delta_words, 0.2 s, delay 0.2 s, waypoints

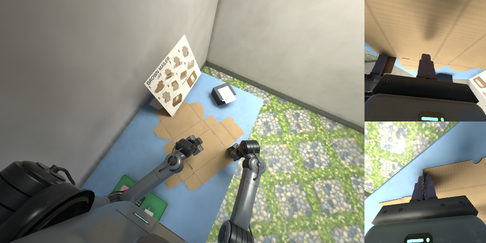R 300 842 114, -4 100 -2, -82 -4 -57, 7. L 101 798 176, 43 85 30, -56 -1 83, 0. Base. Camera 1662, 0 93 36, 100 0 0

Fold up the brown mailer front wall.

R right 3 down 1 ccw 1 open 38 L right 0 tipaway 0 open 1 B500499500
